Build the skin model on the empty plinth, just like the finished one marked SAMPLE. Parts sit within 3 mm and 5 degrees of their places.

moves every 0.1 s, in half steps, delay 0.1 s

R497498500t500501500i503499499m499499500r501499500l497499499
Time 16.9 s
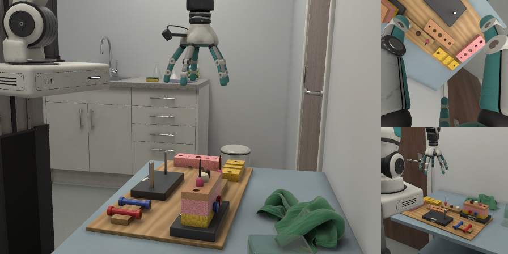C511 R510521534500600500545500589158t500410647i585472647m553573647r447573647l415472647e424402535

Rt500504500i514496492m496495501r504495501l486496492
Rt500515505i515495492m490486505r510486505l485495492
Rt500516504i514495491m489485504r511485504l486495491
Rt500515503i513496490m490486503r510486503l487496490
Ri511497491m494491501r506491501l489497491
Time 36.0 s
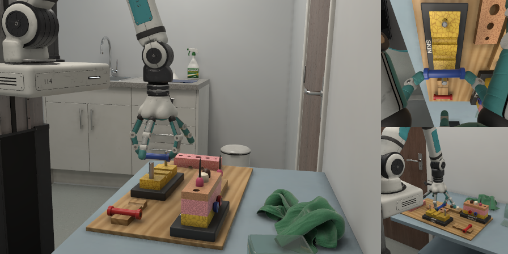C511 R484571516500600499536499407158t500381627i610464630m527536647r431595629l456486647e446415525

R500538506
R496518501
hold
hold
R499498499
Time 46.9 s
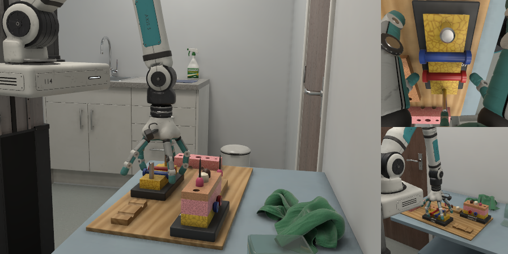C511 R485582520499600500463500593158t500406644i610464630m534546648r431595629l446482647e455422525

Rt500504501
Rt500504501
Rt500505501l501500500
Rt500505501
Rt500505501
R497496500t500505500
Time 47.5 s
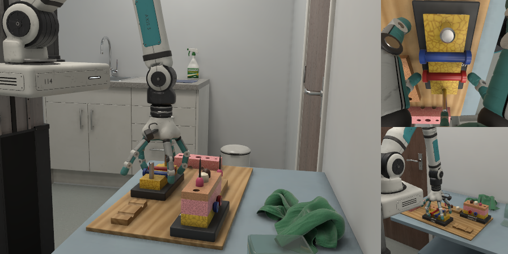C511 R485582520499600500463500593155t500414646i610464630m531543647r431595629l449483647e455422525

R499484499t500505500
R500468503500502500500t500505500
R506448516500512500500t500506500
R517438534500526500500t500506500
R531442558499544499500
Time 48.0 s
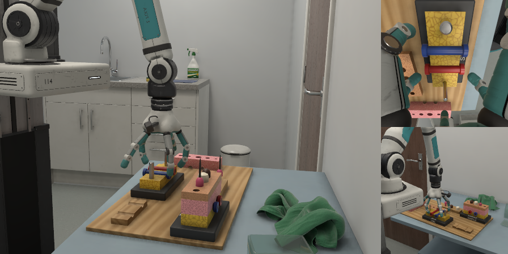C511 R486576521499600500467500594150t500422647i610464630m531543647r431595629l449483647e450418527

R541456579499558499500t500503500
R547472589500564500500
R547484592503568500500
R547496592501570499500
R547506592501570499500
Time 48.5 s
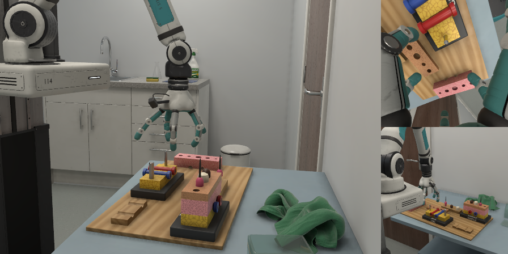C511 R497566542499600499518501598146t500427647i610464630m531543647r431595629l449483647e447414539

R547518592501568499500
R545528589501566499500
R537542574501556499500
R529550557501544499500
R515546532501526499500
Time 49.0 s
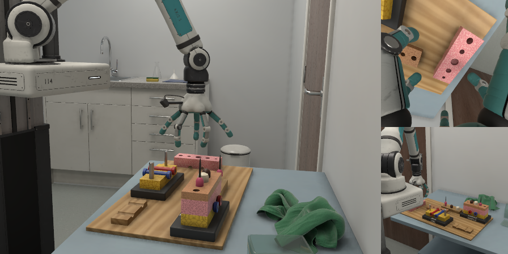C511 R510574567499600499574501567146t500427647i610464630m531543647r431595629l449483647e458427554

R506534513501512499500
R500516503
R497504500
hold
hold
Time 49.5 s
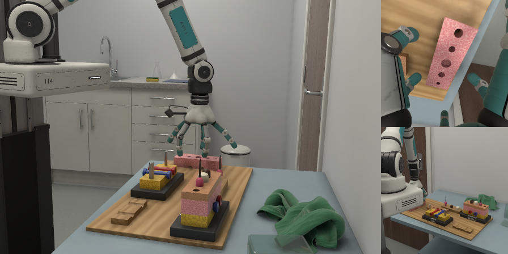C511 R512580571500600500580500560146t500427647i610464630m531543647r431595629l449483647e460430555

Rt500509500i502500499m497496500l502501500
Rt500519501
Rt500519501m498497500
Rt500515499
Rt500509498
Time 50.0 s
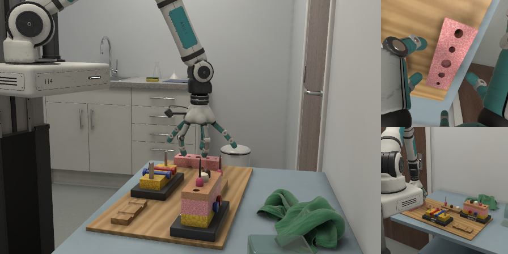C511 R512580571500600500579500561131t500445648i612464629m529540647r431595629l451484647e461430555

Rt500506498
Rt500502499
hold
Rt500499500
Rt500499500
hold
Rt500499501
R497500500
R499512499t500499500
R499524499
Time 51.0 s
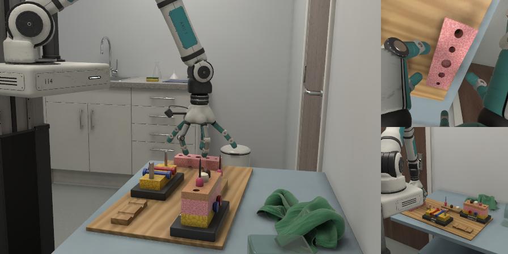C511 R512580571500600500579500561128t500451646i612464629m529540647r431595629l451484647e461431555

R497532500
R497530500
R496518498
hold
hold
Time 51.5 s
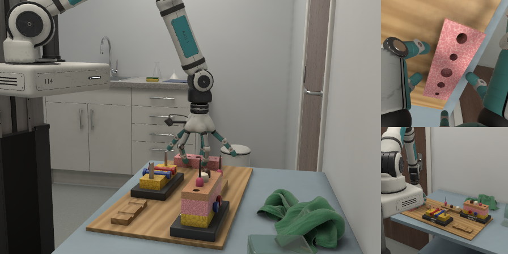C511 R512588571500600500579500561128t500450646i612464629m529540647r431595629l451484647e464436556

hold
Rt500498500m494491500l510503500
Rt500515500l511504500
Rt500515500m493491500l511504500
Rm494492500l508502500
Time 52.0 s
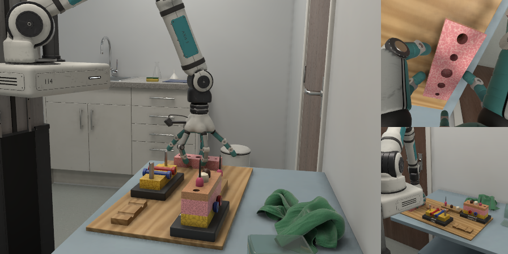C511 R512588571500600500579500561118t500457646i612464629m524533647r431595629l459487647e464435556

hold
Rt500507498m493490499
Rt500511495m492489498l503501500
Rt500512494m491488496l504502499
Rt500513493m490486494l506503498
Rt500514493l506504498
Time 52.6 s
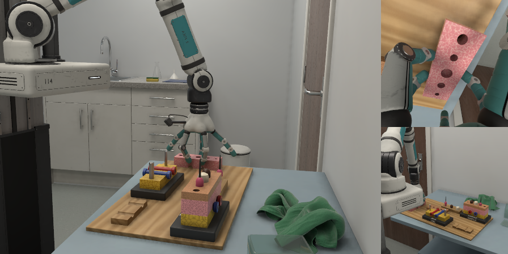C511 R512587571500600500579500561111t500465645i612464629m521531649r431595629l464488647e464435556

Rt500514494m493484495l506504498
hold
R499496499
R499482499
R496464496500496500500
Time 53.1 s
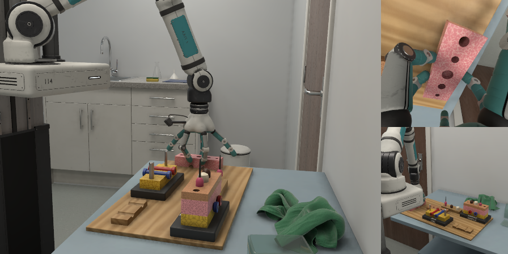C511 R512587571500600500579500561110t500468644i612464629m521533649r431595629l466490646e464435556

R490434485500488500500
R482412471500476500500
R472408447500456500500
R462420427500438500500
R457440415500428500500
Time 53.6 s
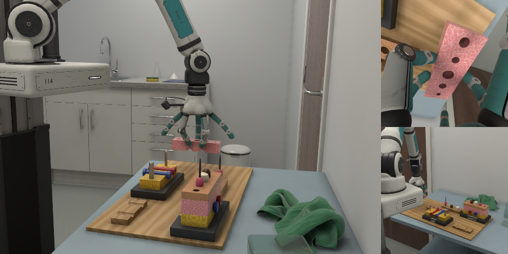C511 R509570564500600500566500575110t500469643i612464629m522534650r431595629l467490646e454422550

R453456411500424500500
R453470408499420501500
R451480407497420500500
R453490408499420499500
R453494411500422500500
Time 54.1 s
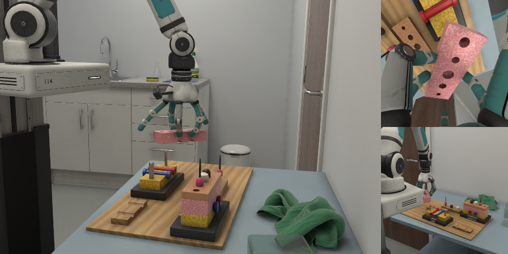C511 R497560540500600500501500600110t500469643i612464629m522534650r431595629l467490646e441411538

R455500417499428501500
R459506424499434501500
R469510444500450500500
R481512464499468499500
R490506482497484500500
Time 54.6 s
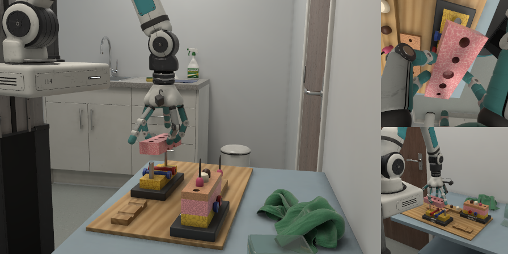C511 R486561519500600501443499582110t500469643i612464629m522534650r431595629l467490646e437409528

hold
hold
R497498500
hold
R500500497503500503500
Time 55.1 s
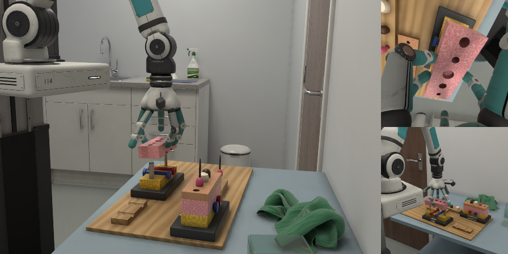C511 R485562517500600500437500578110t500469643i612464629m522534650r431595629l467490646e438409527

R502502496505500506500
R502504496507500507500
R503502497507500507500
R500502497505500506500
R500502497504500504500
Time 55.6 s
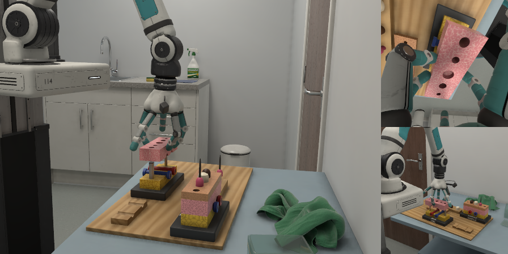C511 R486563517494600504437493577110t500469643i612464629m522534650r431595629l467490646e441411525

R499506499
R497510500
R497516500
R499520499
R499526499
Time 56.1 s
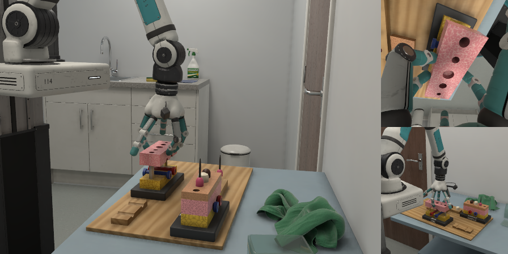C511 R486567517493600506437491577110t500469643i612464629m523534650r431595629l467490646e444414524

R497528500
R497526500
R497522500
R497516500
R499510499
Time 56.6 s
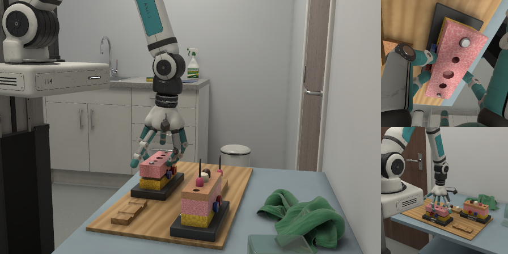C511 R486575517493600506437491577110t500469643i612464629m523534650r431595629l467490646e450418523

R499504499
hold
R497498500
hold
Rt500490501m501500500l490497500
Rt500481501m508510500
Rt500481500l490497500
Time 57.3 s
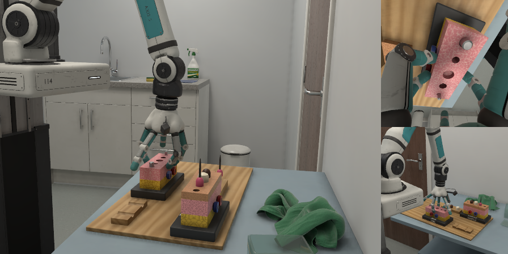C511 R486576517493600506437491577111t500468643i612464629m523534650r431595629l466490646e451420522

Rt500484500m507510499l489496500
Rt500495501m502502498
Rt500500503m499498498
Rm498496498l498499501
hold
